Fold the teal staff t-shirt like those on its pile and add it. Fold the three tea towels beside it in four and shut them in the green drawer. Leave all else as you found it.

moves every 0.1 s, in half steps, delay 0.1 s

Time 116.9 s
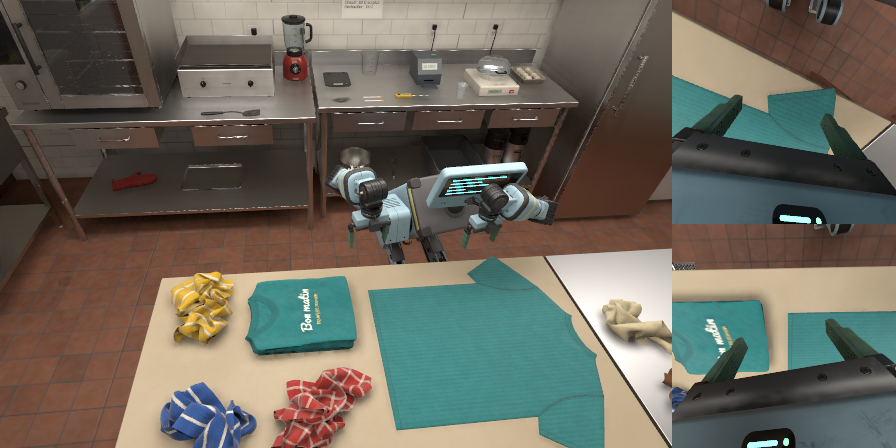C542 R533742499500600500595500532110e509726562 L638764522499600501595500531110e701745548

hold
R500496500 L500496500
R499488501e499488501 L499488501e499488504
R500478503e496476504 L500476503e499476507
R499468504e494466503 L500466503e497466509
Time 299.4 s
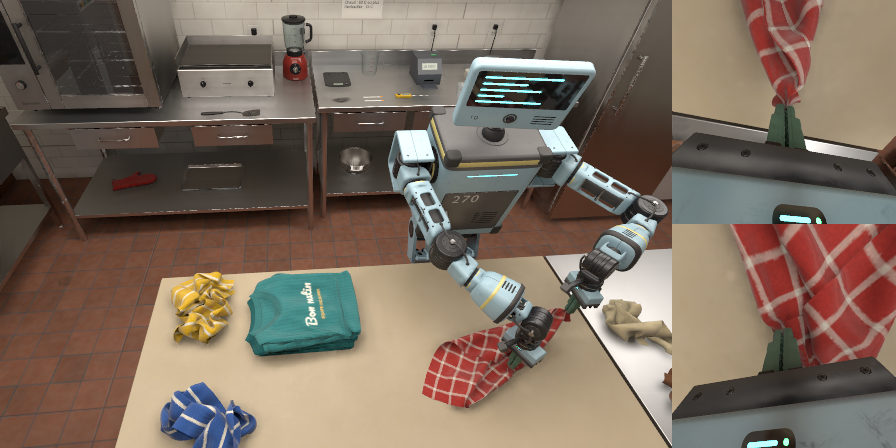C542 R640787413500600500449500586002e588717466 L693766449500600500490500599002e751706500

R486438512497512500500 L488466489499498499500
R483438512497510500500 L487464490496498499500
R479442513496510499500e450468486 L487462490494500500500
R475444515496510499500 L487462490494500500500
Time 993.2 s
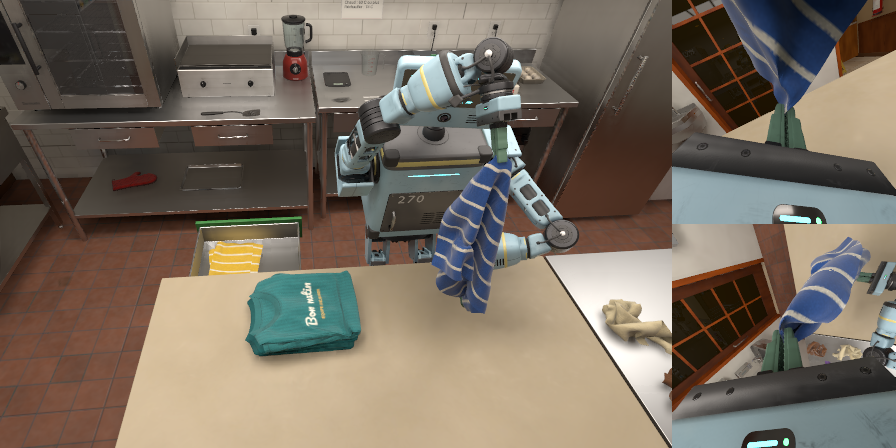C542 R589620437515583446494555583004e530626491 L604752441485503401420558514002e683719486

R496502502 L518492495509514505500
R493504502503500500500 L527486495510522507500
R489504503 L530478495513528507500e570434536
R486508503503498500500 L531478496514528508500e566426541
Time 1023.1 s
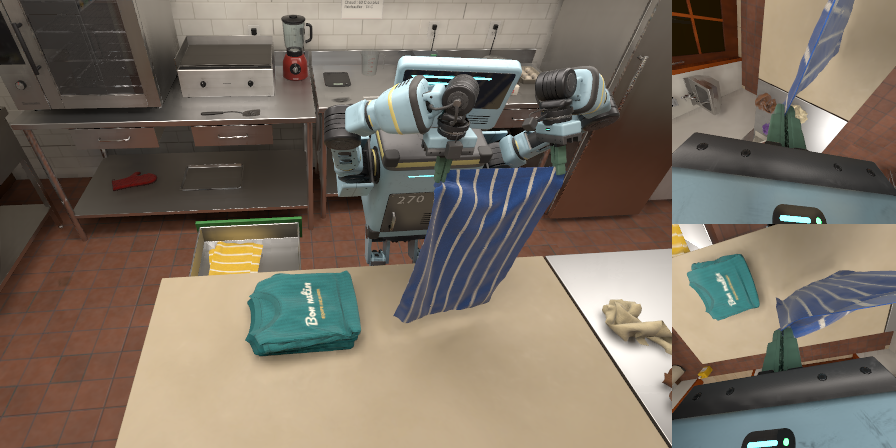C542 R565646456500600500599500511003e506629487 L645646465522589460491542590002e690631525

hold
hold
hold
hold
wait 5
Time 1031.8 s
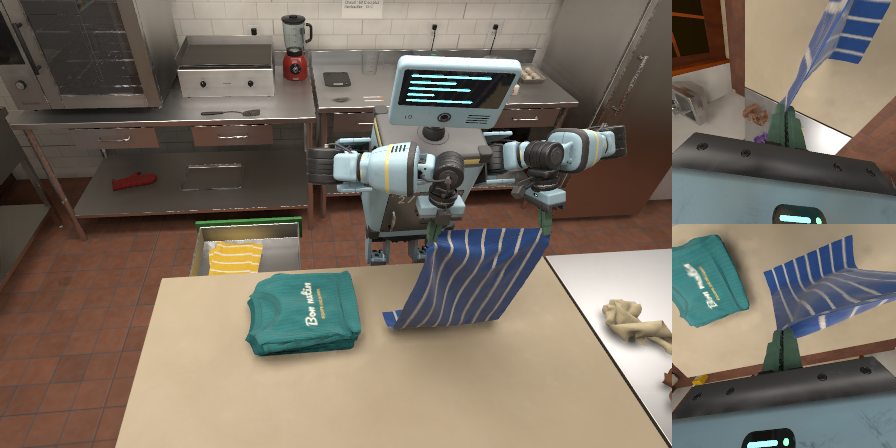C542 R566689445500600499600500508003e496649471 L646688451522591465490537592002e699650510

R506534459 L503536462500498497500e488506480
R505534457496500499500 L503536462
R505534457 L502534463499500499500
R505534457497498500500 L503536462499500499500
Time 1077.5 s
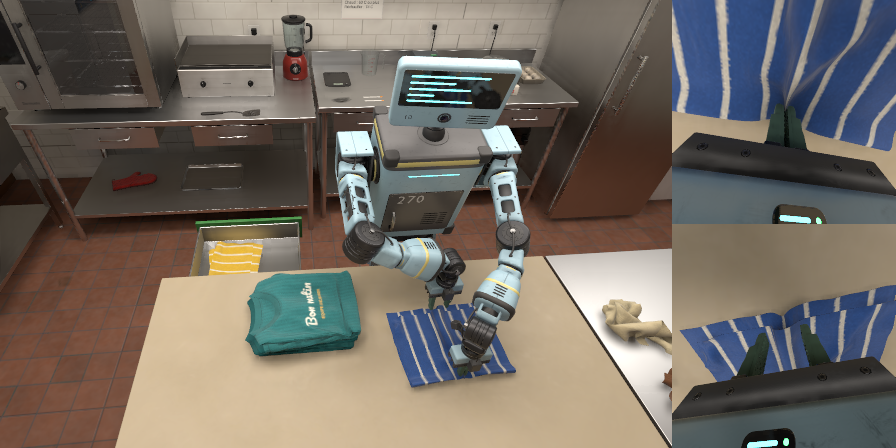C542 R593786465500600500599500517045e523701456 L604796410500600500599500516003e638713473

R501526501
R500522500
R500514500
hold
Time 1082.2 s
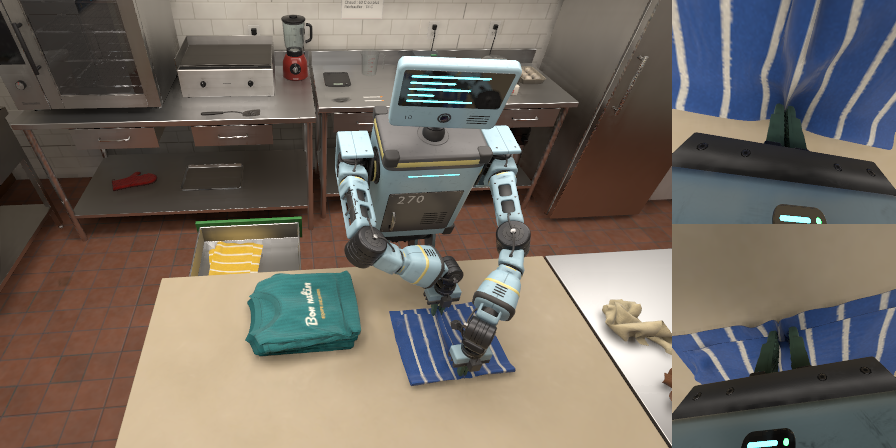C542 R593795465500600500599500516015e525707457 L604796410500600500599500516003e639712473

R500506500501500501492
R500506500501500501493
R499506501500500500493
R499506501500500500494
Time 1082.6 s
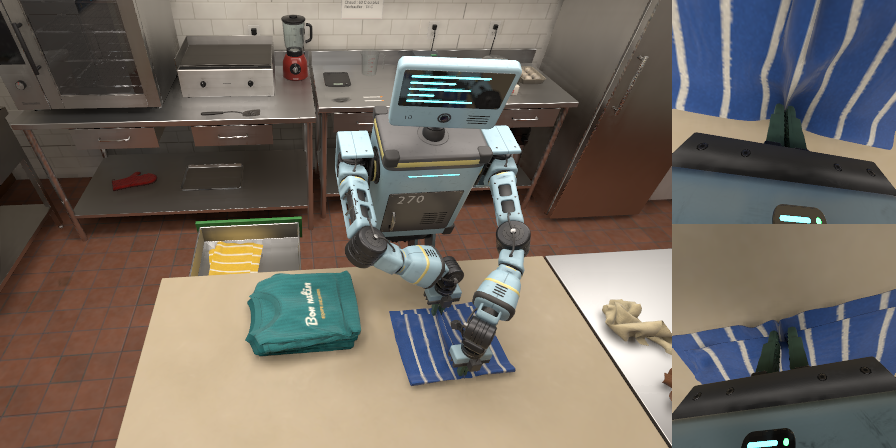C542 R593795465499600500599501516013e525707457 L604796410500600500599500516003e639712473

hold
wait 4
R499496501 L500492500
R499486501 L501482499
R500472500 L501468499
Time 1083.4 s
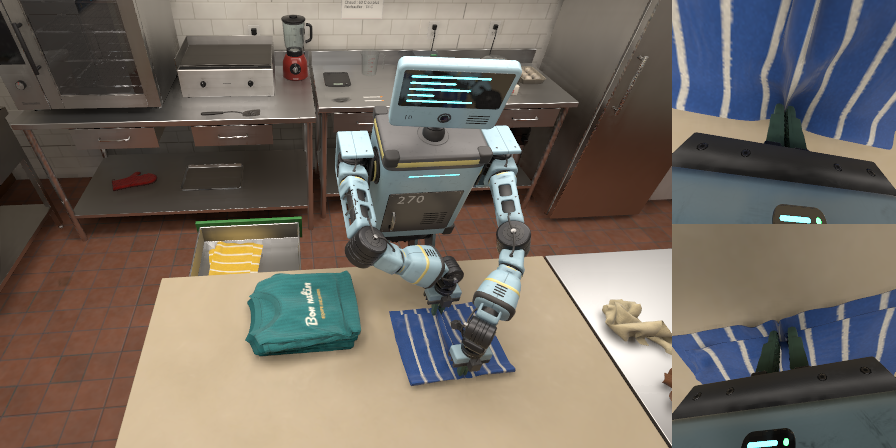C542 R593795465499600500599501516013e525707457 L604795410500600500599500516003e639712473

R500464500501498499500 L500460500
R501460501 L500458500
R500460503 L500458500501500499500
R500458503 L500458500
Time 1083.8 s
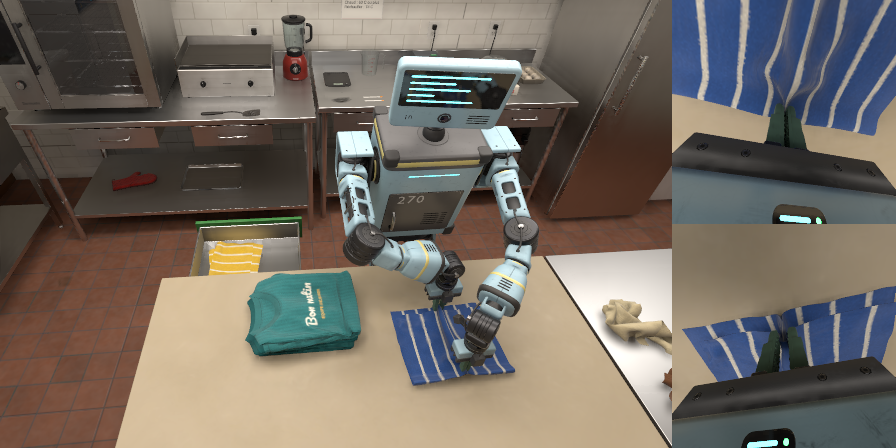C542 R593788465500600500599500517013e523703456 L604787409500600500599500516003e643706472

R500458503e497470497 L500458500499500499500
R502460504e499470499 L501458501497500500500
R503458503 L503458503497500500500
R502458504 L502458504497500500500
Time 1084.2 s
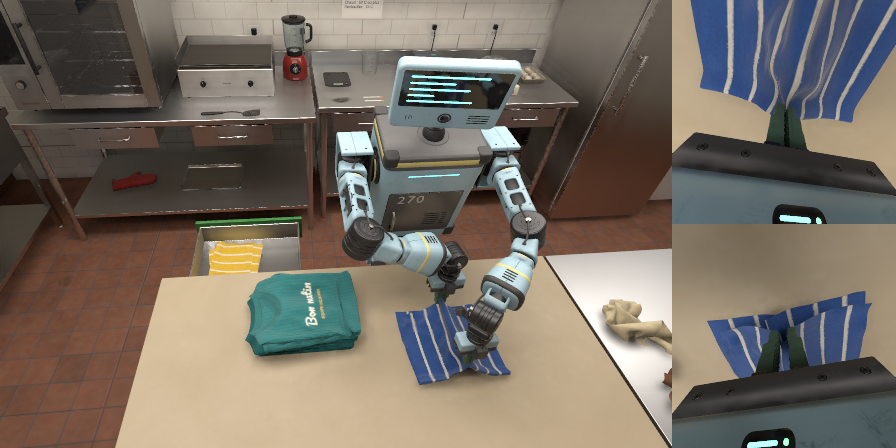C542 R593778466500600500599500517013e522697456 L604777409501600499599500516003e646700471

R503460506 L502462504497500500500
R503460506 L502460504497500500500
R504458507 L504458504496500499500
R504460507 L503458506496500499500
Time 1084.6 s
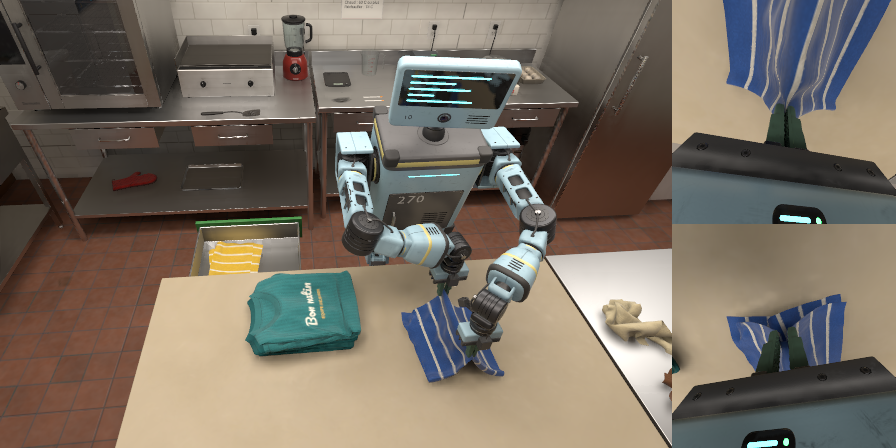C542 R594769467500600500599500517013e522692456 L605768410501600496599500516003e651693471

R506460506 L503460506497500500500
R507460507500502500500e506470503 L504460507494500500500
R507460510 L504460507493502499500
R510460510 L507460507493502499500
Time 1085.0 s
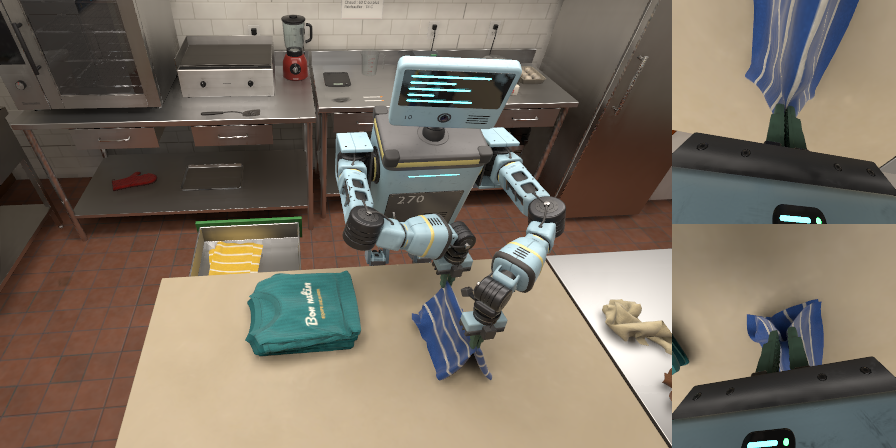C542 R595760468500600500599500516013e522686456 L606759411501600492599500516003e655687472

R512462511500502500500 L507462510493502499500
R513462510 L510460510492502500500
R513462512 L509462511493502499500
R516462512500502500500 L510464512493500499500
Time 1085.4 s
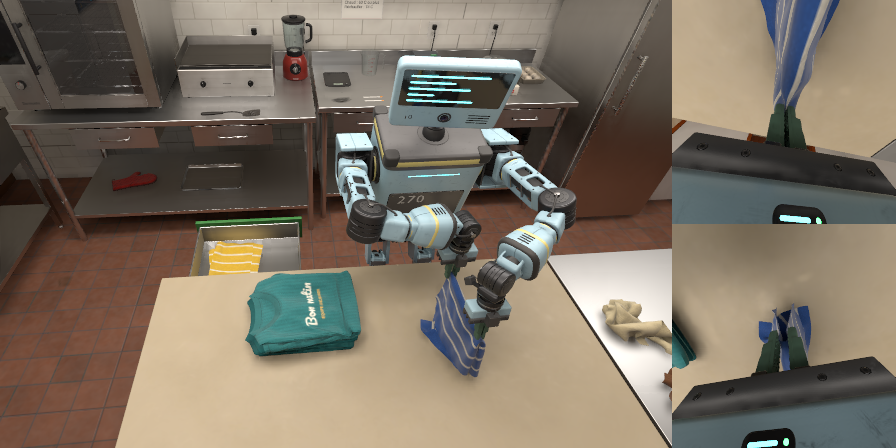C542 R598751470500600500599499515013e524681457 L607750413502599486599501514003e661680474

R516466512 L510466512493500499500
R513474510 L510472510494502500500e517472511
R509480508 L507480507496502499500e512478508
R504490504 L503490503
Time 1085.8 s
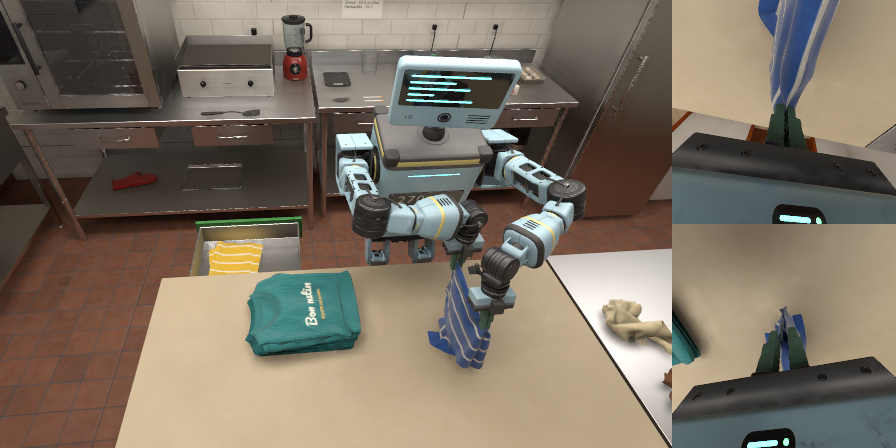C542 R601743473500600500599500514013e527677458 L610743416502598481599501514003e666674476

R501498501 L501498501500500500500
L500498500
hold
hold
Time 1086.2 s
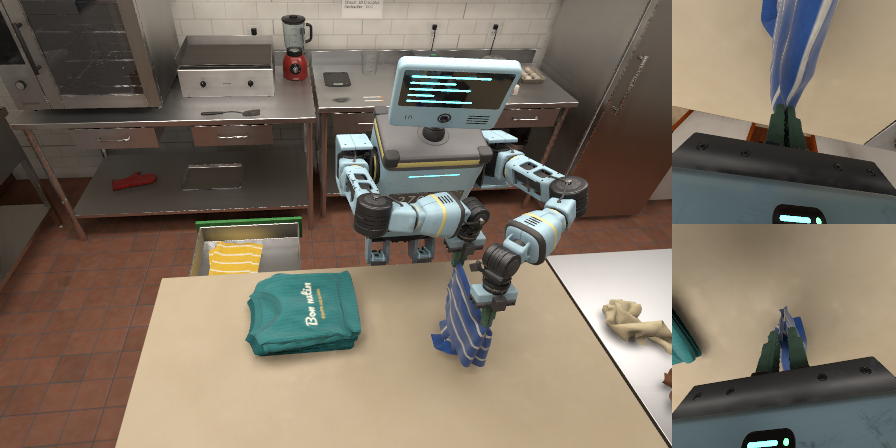C542 R601742474500600500599500514013e528677458 L610741416502598480599500513003e667673476

hold
hold
hold
hold
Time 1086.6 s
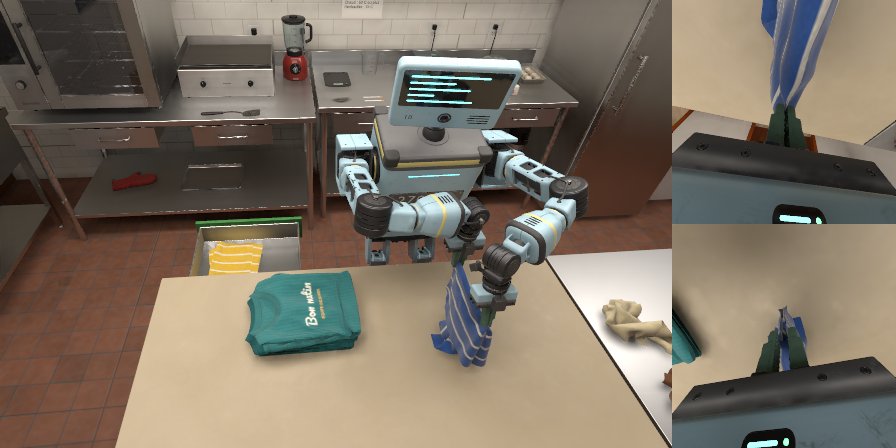C542 R601742474500600500599499514013e528677458 L610741416502598480599500513003e666673476

hold
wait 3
R493506499 L494506500
R486516498 L487514499501498501500
R477526498 L480524498503496500500
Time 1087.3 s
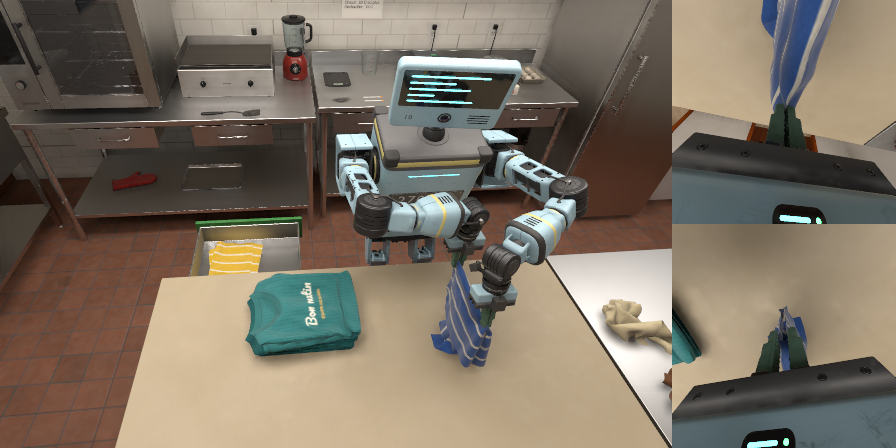C542 R601743474500600500599500514013e527677458 L610742416502598480599501513003e666673476

R472530498500498500500 L477528498504496501500
R469532495500496500500e473510496 L477530498503496500500
R469532495500494497500 L477530498503496500500
R469532495501494496500 L479530499503494500500
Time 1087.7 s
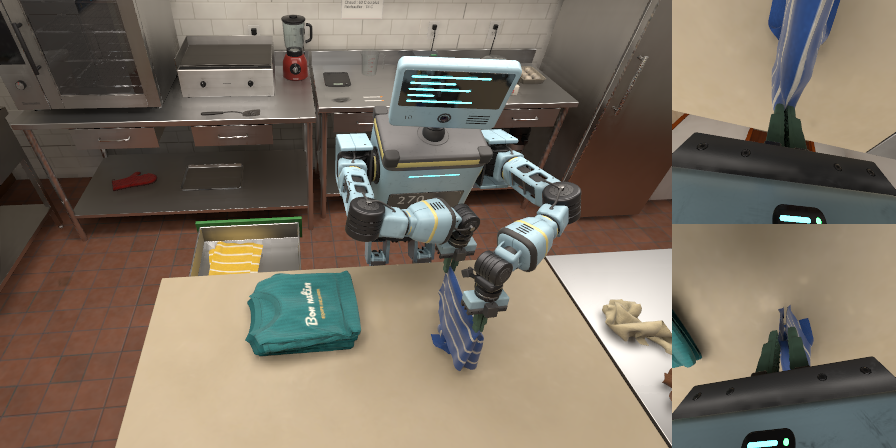C542 R595749473501600500599499516013e522680457 L605748416502598482599501516003e661677474

R470532497500496494500 L479530499501494499500
R469530495500494494500 L480532498501494499500
R469530495501494493500 L480530498501494499500
R470530494500494492500 L482530499501494499500
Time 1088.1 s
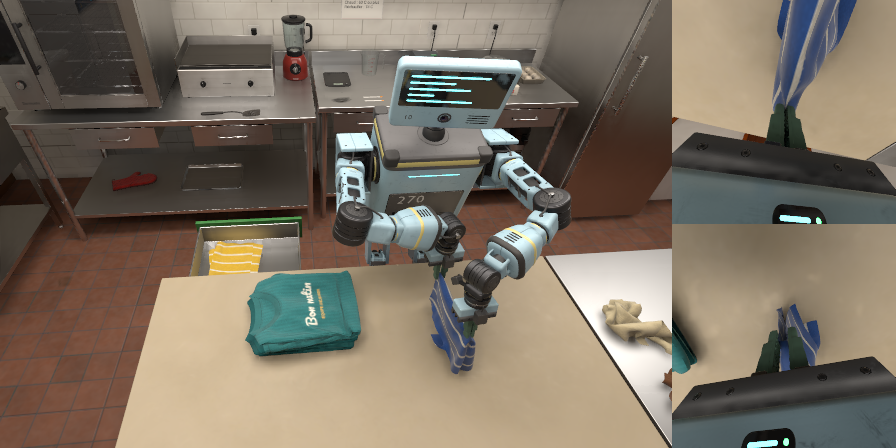C542 R588756472505600500598495520013e513684456 L600755415504599484598499521003e655681472

R470530494500494492500 L482530499501494499500
R469530495501494493500 L482528499501494499500
R467530494501494493500 L482528499501494499500
R469532495500494492500 L482528499501494499500
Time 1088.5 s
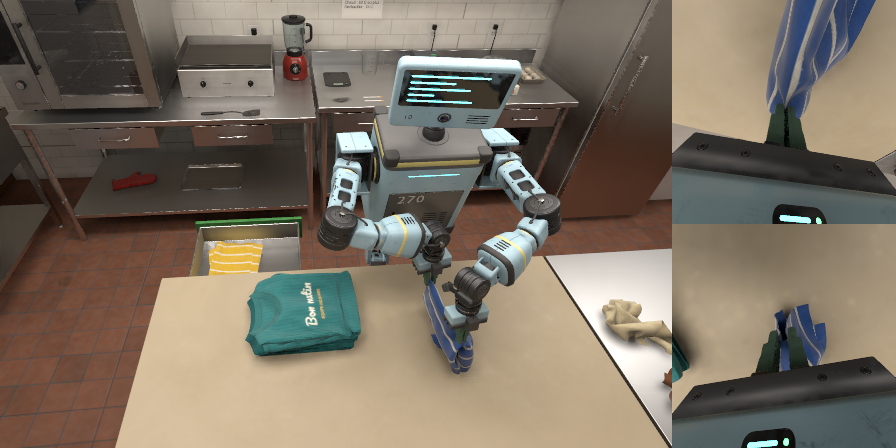C542 R581763471511599501596489524013e503689457 L596761415506599486597498525003e650686471

R470532494498494490500e454516511 L482530499503492497500
R470530494501494490500 L484528499501492496500
R470530494501494490500 L484528499500494497500
R472532495498494490500 L483528500500492497500
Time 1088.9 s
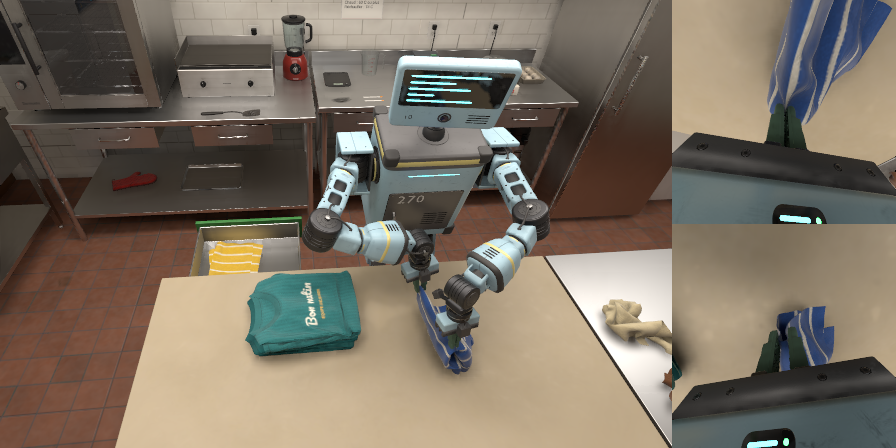C542 R575770470518598502594482528013e492694460 L592767415509599488595495530003e643690471

R472532495498492490500 L483526500501492496500
R470530494500492489500 L484526499503494497500
R470532494500494489500 L484528499501492499500
R472532495498494490500 L483528500500492497500
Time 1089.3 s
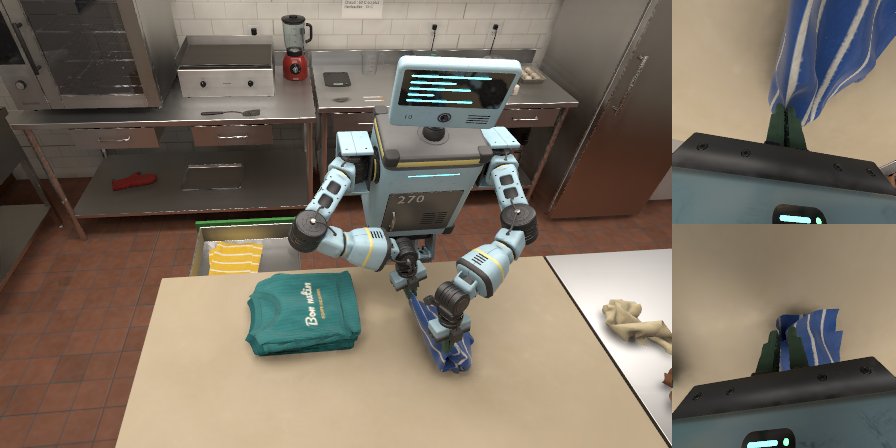C542 R568777469526597503591475534013e482699464 L589773415512599489593493535003e636695471

R472530495500494492500 L484526499501494496500
R477524495501496493500 L489520500500494497500
R484518496500496494500 L492514500
R493508499 L496508502500498500500
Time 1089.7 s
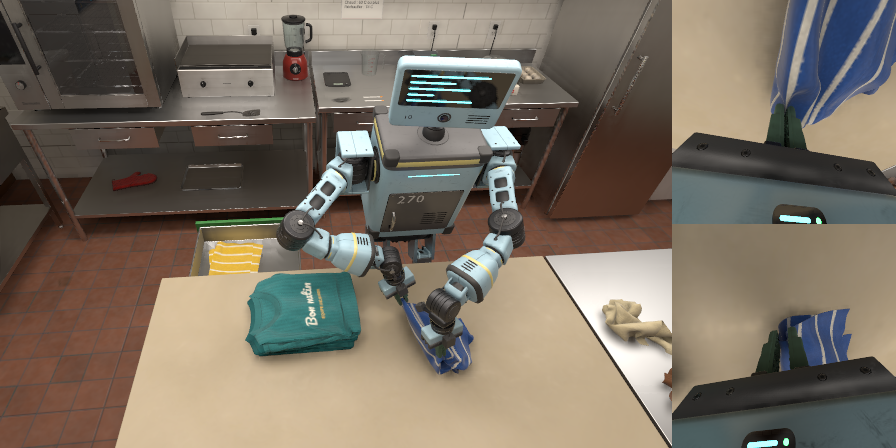C542 R562783468532595503587469537013e474703469 L585779415515598490591490540003e629700472

L500502500
R500500500
hold
hold
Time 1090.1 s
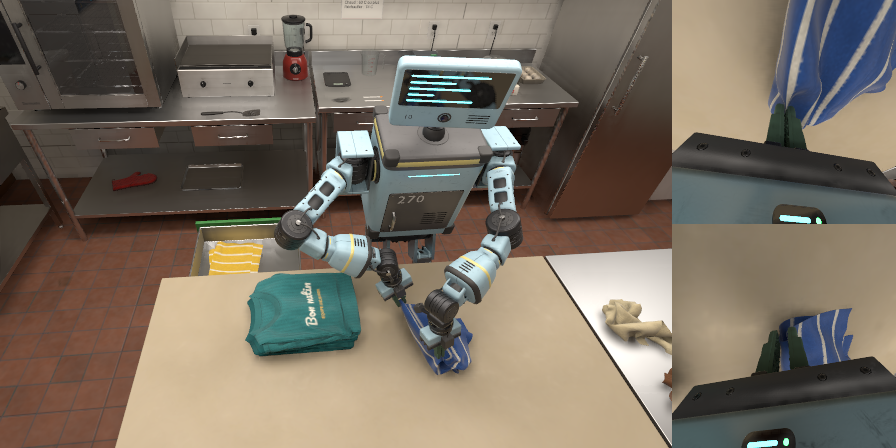C542 R561784467533594503587468538013e472703470 L585780415515598491591490541003e628701472

L500500500501500499517
hold
hold
hold
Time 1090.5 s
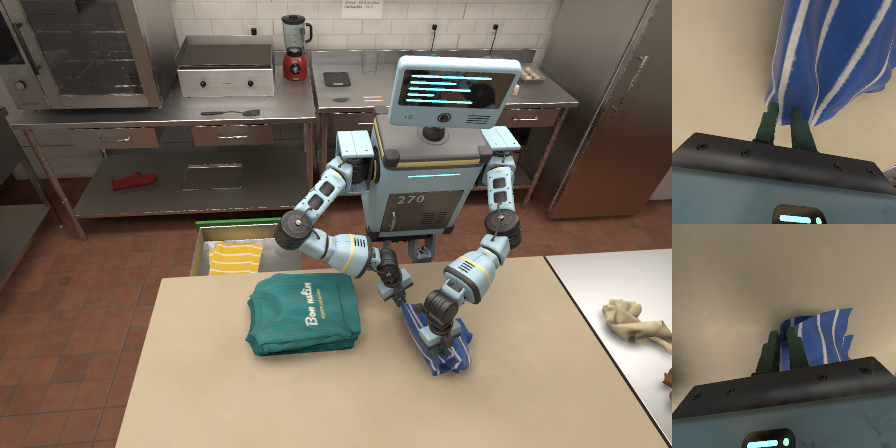C542 R561784467533594503587468538013e472703470 L585780415515598491591490540020e627701472

L500500500500500500510
hold
L500498500500500500505
L497484500500498503500
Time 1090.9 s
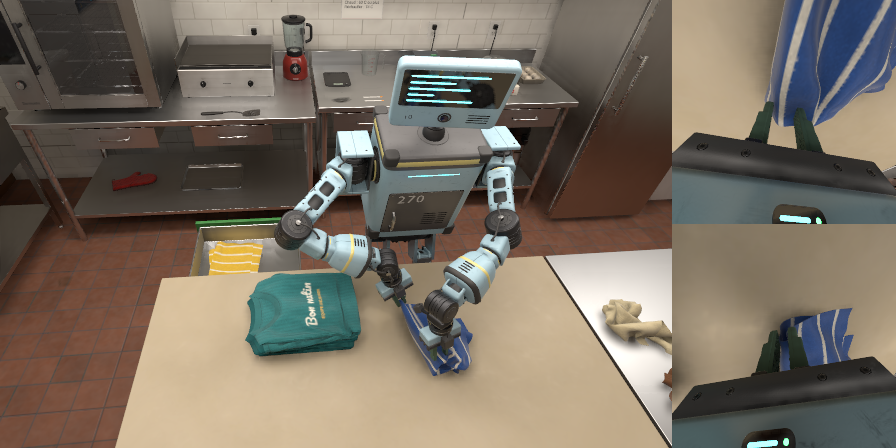C542 R561784467533594503587468538013e472703470 L585780415515598491591490540034e627701472

L496466502500496503508
L500450503499490504500
L507444507499484507500
L516460512500476508500
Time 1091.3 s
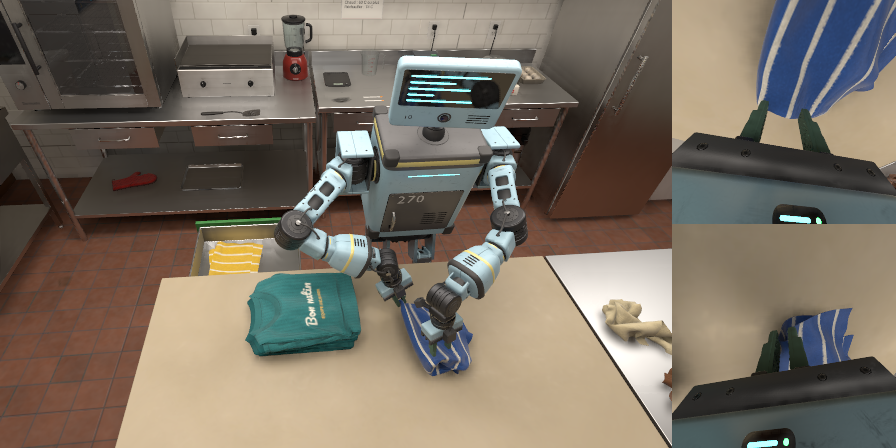C542 R561784467533594503587468538013e472703470 L585772415513599491589493546043e630696472

L520482519500470508500
L528494526502466507500
L531494532502466507500e555476500
L535496536500466508500e559474501
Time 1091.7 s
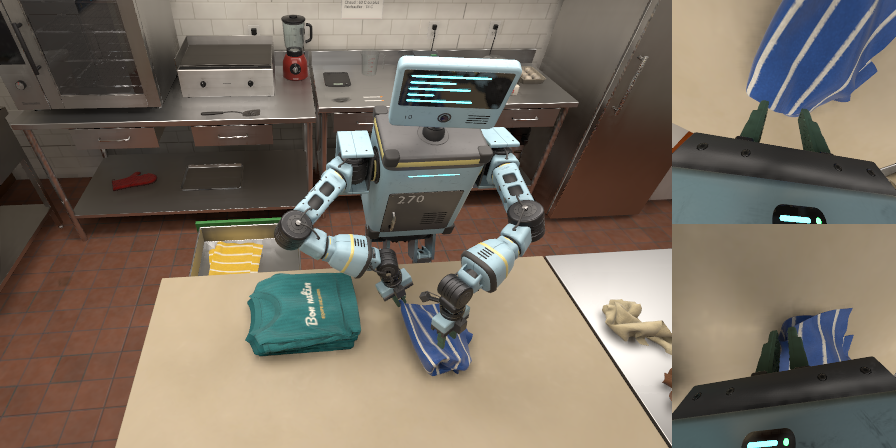C542 R561784467533594503587468538013e472703470 L590767420509599494576497565043e640691471

L539496540500466508500
L538496541502466507500
L536498540502466507500
L532498539502466507500
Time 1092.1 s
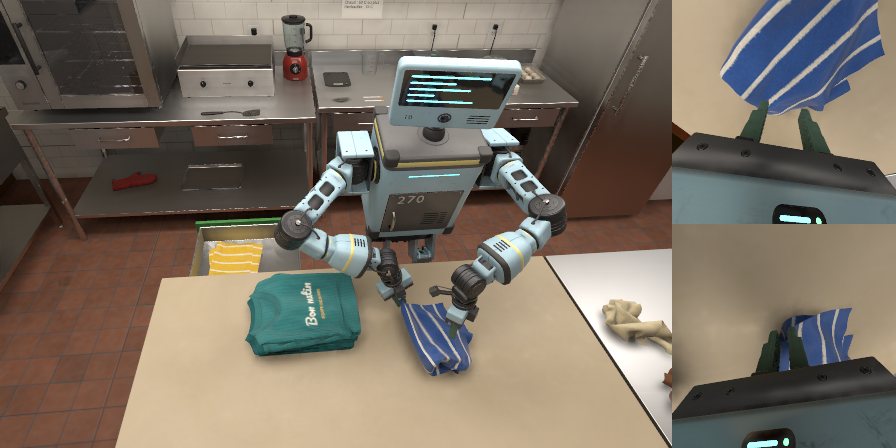C542 R561784467533594503587468538013e472703470 L598766429504600496557501582043e654686472

L531500540502466507500
L528504537503466506500
L525508535503464503500
L522514535501464501500
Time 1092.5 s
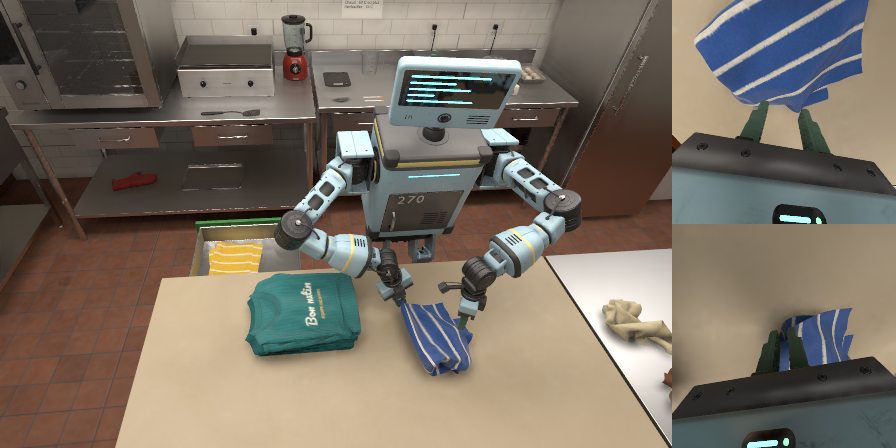C542 R561784467533594503587468538013e472703470 L605767438500600497533502594043e665683474

L521520536503466500500
L521526539503466500500
L519532538501464501500e519504507
L518536536501464501500
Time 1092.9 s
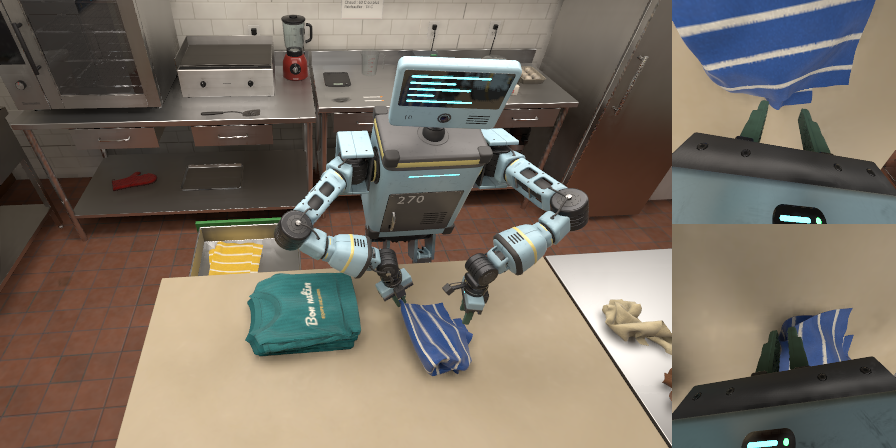C542 R561784467533594503587468538013e472703470 L609772446501600499506501600043e671684476

L515536536503466500500
L512532531503474500500
L508524521501482501500
L505512513500490500500
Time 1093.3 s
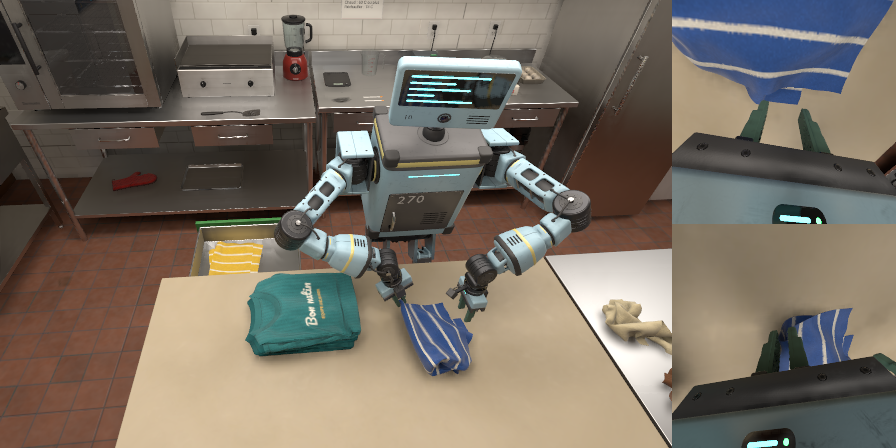C542 R561784467533594503587468538013e472703470 L612779453500600500484500599043e675686477

L502504504500496500500
hold
hold
L507510498500498500500
